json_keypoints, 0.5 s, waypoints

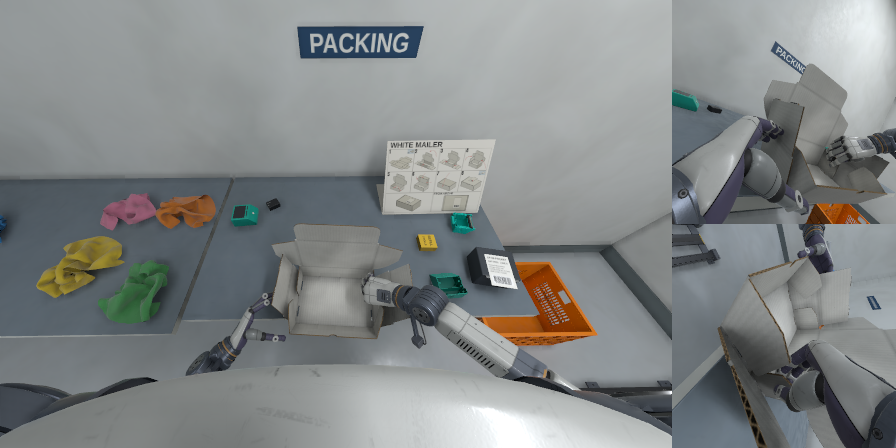R 396 -119 855, 62 -2 -78, -1 100 -4, 0, tips 15 38 124, 25 51 125, 4 50 124, -13 49 121, -27 50 110. L 301 162 875, 23 -95 -21, -88 -11 -45, 96, tips 15 12 123, 20 -104 125, 4 -106 125, -13 -107 122, -28 -105 102. Base. Head 0 53. Camera 122 0 1558, 60 0 -80, 0 -100 0
{"right": {"points": [321.3, -116.7, 949.1, 395.9, -129.2, 855.4, 395.7, -109.2, 854.6], "thumb": [14.8, 38.3, 123.8], "index": [25.4, 50.9, 124.8], "middle": [4.4, 50.4, 124.1], "ring": [-12.7, 49.1, 121.0], "little": [-27.2, 49.7, 109.7]}, "left": {"points": [273.9, 275.8, 900.9, 249.8, 155.3, 849.2, 352.4, 168.1, 901.8], "thumb": [15.1, 12.2, 122.9], "index": [20.5, -103.5, 124.5], "middle": [3.8, -105.9, 125.4], "ring": [-12.5, -106.7, 121.7], "little": [-28.2, -104.6, 102.1]}, "base": [0.0, 0.0, 0.000], "head": [-0.002, 0.924]}

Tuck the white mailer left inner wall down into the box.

{"right": {"points": [323.3, -116.8, 944.6, 396.9, -129.4, 850.2, 396.6, -109.4, 849.4], "thumb": [18.6, 64.7, 111.6], "index": [18.9, 33.2, 114.9], "middle": [4.2, 45.7, 121.8], "ring": [-12.3, 47.1, 120.1], "little": [-27.1, 49.7, 109.7]}, "left": {"points": [274.3, 275.6, 901.1, 249.7, 155.4, 849.2, 352.4, 167.6, 901.5], "thumb": [14.8, 12.0, 122.8], "index": [21.3, -96.1, 126.1], "middle": [4.2, -106.4, 124.6], "ring": [-12.6, -106.8, 121.7], "little": [-28.1, -104.7, 102.2]}, "head": [-0.005, 0.924]}
